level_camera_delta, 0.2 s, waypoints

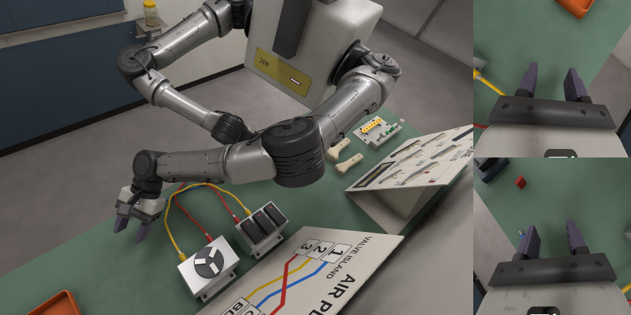R 161 638 490, 72 69 10, 14 0 -99, 47. L -184 639 232, -29 70 -65, -91 0 41, 47. Base. Camera 714, 9 80 60, 99 -11 0

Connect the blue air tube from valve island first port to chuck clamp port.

R498503524500482501505 L486503518501520499505 B500500500
